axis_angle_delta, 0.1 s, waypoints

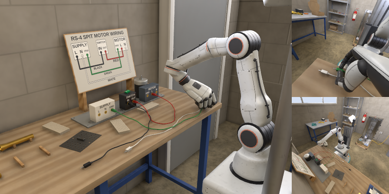R 412 -210 862, 1 -42 -91, -100 -4 1, 0, tips 25 52 154, 26 80 156, 9 64 90, -14 60 80, -31 59 72. Base. Camera -216 930 1407, 64 -68 -36, -73 -68 -1

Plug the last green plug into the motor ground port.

position: 4.2 1.5 3.3; rotation: -0.07 0.19 0.98 23.8; thumb: 0.1 0.9 -0.4; index: 0.2 -0.9 -0.5; middle: 0.0 0.0 -0.1; ring: 0.0 0.1 0.0; little: 0.1 -0.1 0.1
base: 0.0 0.0 0.0
